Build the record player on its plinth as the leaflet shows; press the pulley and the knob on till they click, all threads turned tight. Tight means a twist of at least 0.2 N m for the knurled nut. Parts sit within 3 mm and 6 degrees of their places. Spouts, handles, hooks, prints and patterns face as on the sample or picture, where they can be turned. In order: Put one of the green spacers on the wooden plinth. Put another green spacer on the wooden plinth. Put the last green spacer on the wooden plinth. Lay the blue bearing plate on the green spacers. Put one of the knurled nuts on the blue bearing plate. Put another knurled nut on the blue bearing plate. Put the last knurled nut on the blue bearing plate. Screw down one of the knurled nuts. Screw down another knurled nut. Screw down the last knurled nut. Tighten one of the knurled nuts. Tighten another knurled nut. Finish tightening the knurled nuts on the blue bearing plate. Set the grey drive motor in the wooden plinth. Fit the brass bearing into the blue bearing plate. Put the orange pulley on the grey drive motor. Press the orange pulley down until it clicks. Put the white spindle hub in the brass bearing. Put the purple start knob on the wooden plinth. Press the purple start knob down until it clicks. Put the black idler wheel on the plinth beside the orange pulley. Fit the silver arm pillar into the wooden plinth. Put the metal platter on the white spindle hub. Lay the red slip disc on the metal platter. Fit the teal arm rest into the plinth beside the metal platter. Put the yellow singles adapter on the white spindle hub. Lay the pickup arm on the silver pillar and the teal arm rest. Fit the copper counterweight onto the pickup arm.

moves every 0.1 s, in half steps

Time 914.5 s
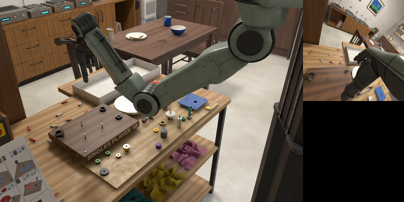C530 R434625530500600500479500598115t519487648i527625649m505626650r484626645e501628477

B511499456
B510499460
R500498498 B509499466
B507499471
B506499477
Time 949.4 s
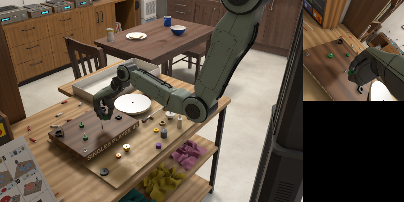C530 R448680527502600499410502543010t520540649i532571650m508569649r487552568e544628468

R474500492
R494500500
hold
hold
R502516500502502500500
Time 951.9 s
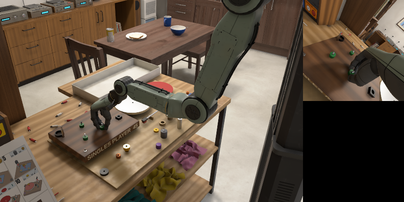C530 R445693526500600500412500548014t520538649i532573650m508569650r487552568e544628467

R500500500i500501500m500502500
Rt500496500i500505500m500506500r500500501
R500496500t500494500i499507499m500510500r500498505
R500476500t500497500i499504499m500507500r500497508
R506456502m500503500r500497508
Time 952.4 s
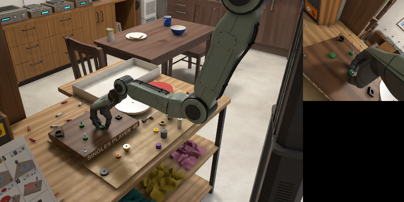C530 R445691526500600500412500548026t519533649i531579650m508578650r487550573e544628467

R525452516t500501500i500499500r500499506
R542462527t500501500m500499500
R542488529r500500502
R532512522
R515514511r500500501
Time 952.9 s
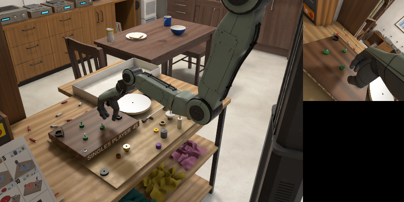C530 R454685532500600500412500548025t519534649i531578650m508578650r487548579e548629466

hold
R500500500
hold
hold
hold
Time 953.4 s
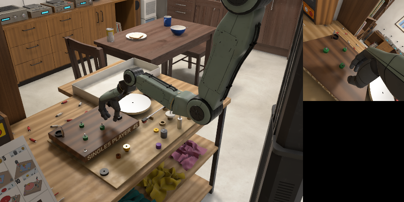C530 R455685532500600500412500548025t519534649i531578650m508578650r487549580e549629466

Rt500499500i500502501
Rt500489502i499514503m499491493
Rt500473503i495530503m498478473
Rt500463500i491538499m499476454
Rt500465496i492531495m499488458
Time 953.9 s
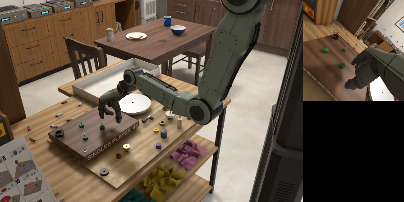C530 R455685532500600500412500548054t519508652i527608653m506555620r487549580e549629466

Ri495518495m501498472
Ri497506498m501500487
Rm501499493
Ri498504499
hold
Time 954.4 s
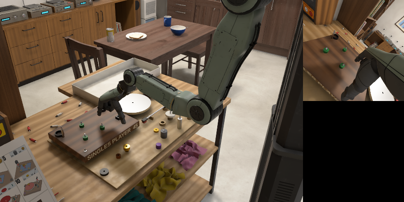C530 R455685533500600500412500548082t519487647i520624649m508552590r487549580e549629466

hold
hold
R523498514t500508502i499492502
R550494528498502500500t500511502i499489502
R571492539498504498500t500513501i500487501
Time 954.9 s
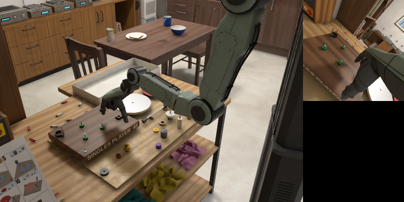C530 R460685535500600500413500548072t519493649i519618650m508552590r487549580e551630466

R585490546500504498500t500512500i500489500
R591490549498504498500t500510500i500490500
R591490549498504498500t500510500i500490500
R589490550498504496500t500510500i500489500
R591490551498504496500t500510500i500489500
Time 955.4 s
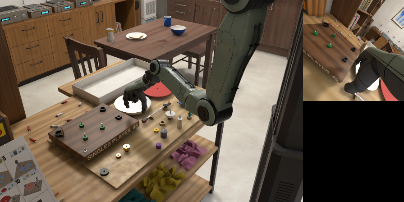C530 R484682549501600498414502552046t519511649i519600650m508552590r487549580e557630466

R591490551500504496500t500510500i500489500
R591490549500504496500t500510500i500495500
R591490549498504496500t500509500i500495500
R591490551498504496500t500499500i500496500
R591490551498504496500t500505499i501489499m500500498r500500498
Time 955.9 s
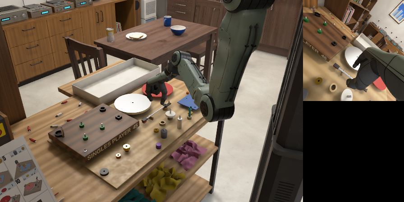C530 R510679563503600497416504555027t519524649i519589650m508552590r487549580e560630470

R591490551498504496500t500501500i500498500m500501500r500499500
R591490551500504498500t500505499i500496499r500499500
R591490551500506498500t500501500i499503500r500500501
R589488550498506496500
R591488549
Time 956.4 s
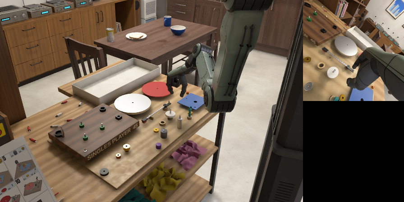C530 R535676577505600496419506559024t519526648i520586650m508553589r487548580e564628481

R591490549498504496500
R591490551
R589488550500504496500
R585488546500504496500
R570492537498504498500
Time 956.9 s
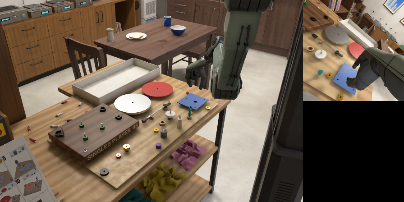C530 R561673591507600495421508561024t519526648i519586650m508553590r487548580e571622495

R548494527
R523496514
R506498502
hold
hold
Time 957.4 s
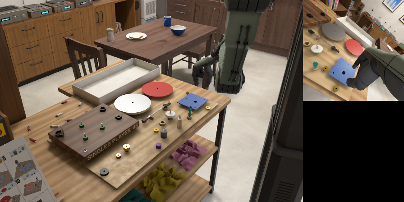C530 R567672595507600494422509562024t519526648i519586650m508553590r487548580e574620499

R500502500
R500510500e500510498
R500524500e500526498
R500538500e500538498
R500548500e500542498
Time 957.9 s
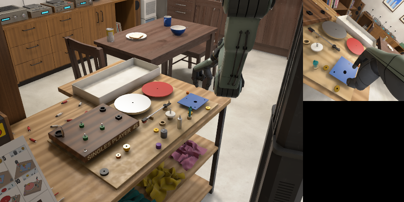C530 R567678595507600494422509562024t519526648i519586650m508553590r487548580e574625499

R500550500e500542498
R500544500e500542498
R500538500e500542498
R500536500e500542500
R500532500e500542500
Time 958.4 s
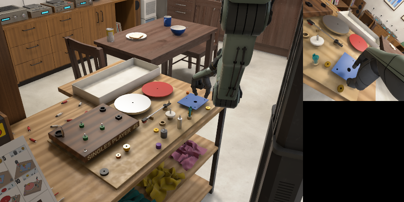C530 R567690594507600494422509562024t519526648i519586650m508553590r487548580e574636499

R500516500e500528500
hold
hold
hold
hold
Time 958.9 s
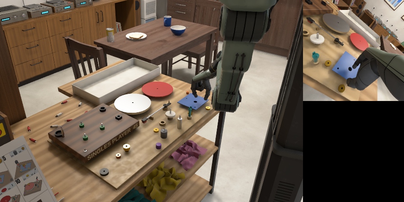C530 R567692595507600494422509562024t519526648i519586650m508553590r487548580e574640499

R498522500
R498540500
R498540498
R500528498
R502520498502502498500
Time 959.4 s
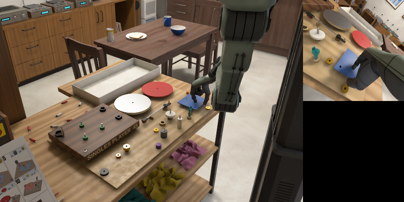C530 R567700594507600494422509562024t519526648i519586650m508553590r487548580e574640499

R502516498
R502512496500500500500
R504512496
hold
hold
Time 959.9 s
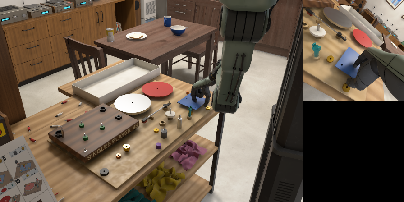C530 R568702594507600495422509562024t519526648i519586650m508553590r487548580e574640498

hold
Rt500503500i500501500
R502508496t500505500
hold
Rt500504500i500501500
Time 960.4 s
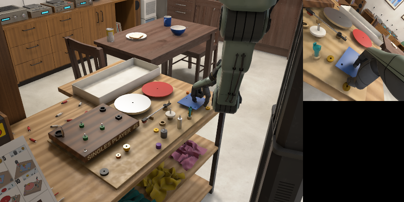C530 R568703594507600495422508562021t520530648i520587650m508553590r487548580e574641498

Rt500503500
Rt500503500
Rt500503500i500501500
Rt500503500
Rt500503500
Rt500503500
Rt500499500
Rt500507498i501491499m500499498r500500498
Rt501517495i502482497m500499496r500500496
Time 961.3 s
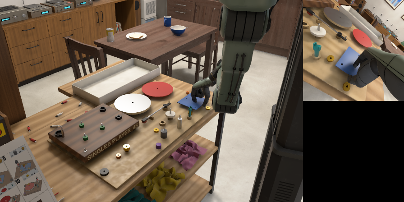C530 R568703594507600495422508562015t520536648i520588650m508553589r487548579e574641498

Rt502523492i503476494
Rm500500496r500500496
Rt503523492i504476494m500500496r500500497
Rm500500496r500500497
Rm500500496r500501497
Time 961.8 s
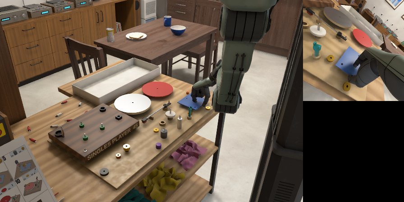C530 R568703594507600495422509563013t520537648i520586650m508552582r487548573e574641498

Rt502523492m500500496r500501497
hold
R498500498m500501497r500501497
R492480493
R485454489
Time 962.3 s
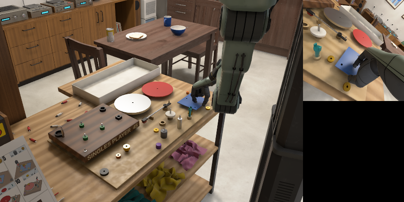C530 R567701593507600494422509563007t520542647i521582649m508553577r487550569e574641497

R465438479t502519493i502479494m500501499r500502499
R446430468t501510497i501491497m500501499
R431438459t501509498i501492498
R438458464t499485506i498510505m500499514r500497512
R469484482t499488505i499508504
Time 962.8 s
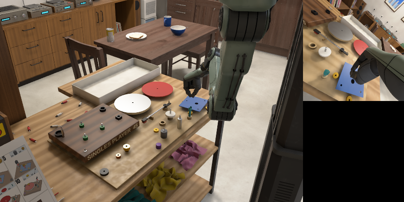C530 R554685585508600495423509563000t521553645i522570648m508553579r487550570e569645490

Rt499494504i499504503
Ri500497500
Rt500504500i500495500
Rt500505500i501495500
Ri501495500
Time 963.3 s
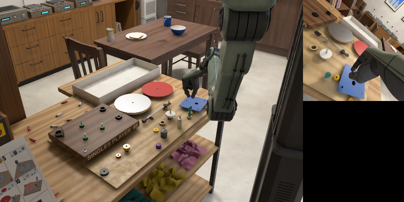C530 R553685585507600494422509562000t520548649i521571650m508553590r487549580e568645490

Rt500498500i500498500
R514506505500496500500t500490500i499503500
R531516512500490500500t500487500i499507500
R549526518500486500500t500487500i499510500
R563530522500482500500t500488500i499511500
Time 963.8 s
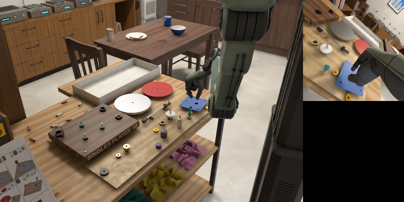C530 R559688587508600495418509557008t520537649i521576650m508553590r487549580e571643493

R559528520500482500500t500488500i499511500
R543522515500486500500t500490500i499509500
R526512508i499506500
hold
R500500500
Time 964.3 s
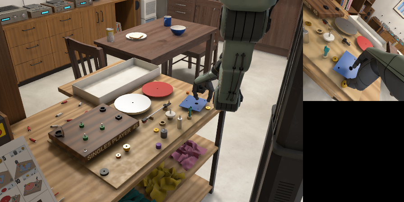C530 R569693591508600495413509549027t519524649i520588650m508553590r487549580e576640499

hold
hold
hold
hold
hold
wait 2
